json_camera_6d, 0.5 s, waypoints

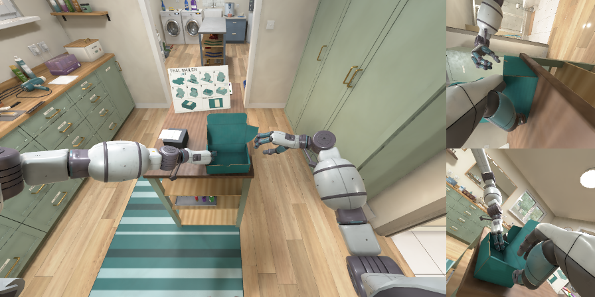R 188 0 778, -55 33 77, -76 -57 -31, 36, tips 21 30 153, 29 86 155, 6 86 154. L -89 38 881, 13 -10 99, -99 1 13, 4, tips 21 -50 152, 29 -74 154, 6 -74 154. Base. Head 0 47. Camera 1547, 0 -68 -73
{"right": {"position": [0.188, 0.000, 0.778], "rotation": [-0.336, 0.754, -0.564, -0.763, -0.569, -0.307], "gripper": 0.036, "thumb": [0.021, 0.030, 0.153], "index": [0.029, 0.086, 0.155], "middle": [0.006, 0.086, 0.154]}, "left": {"position": [-0.089, 0.038, 0.881], "rotation": [0.019, 0.995, 0.102, -0.992, 0.006, 0.127], "gripper": 0.004, "thumb": [0.021, -0.050, 0.152], "index": [0.029, -0.074, 0.154], "middle": [0.006, -0.074, 0.154]}, "base": [0.000, 0.000, 0.000], "head": [0.001, 0.821]}

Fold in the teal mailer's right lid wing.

{"right": {"position": [0.216, -0.013, 0.786], "rotation": [-0.408, 0.464, -0.787, -0.564, -0.806, -0.183], "gripper": 0.037, "thumb": [0.021, 0.029, 0.153], "index": [0.029, 0.086, 0.155], "middle": [0.006, 0.086, 0.155]}, "left": {"position": [-0.089, 0.042, 0.888], "rotation": [0.011, 0.990, 0.141, -0.992, -0.007, 0.128], "gripper": 0.000, "thumb": [0.024, -0.073, 0.143], "index": [0.029, -0.059, 0.148], "middle": [0.006, -0.068, 0.151]}, "base": [0.000, 0.000, 0.000], "head": [0.000, 0.821]}
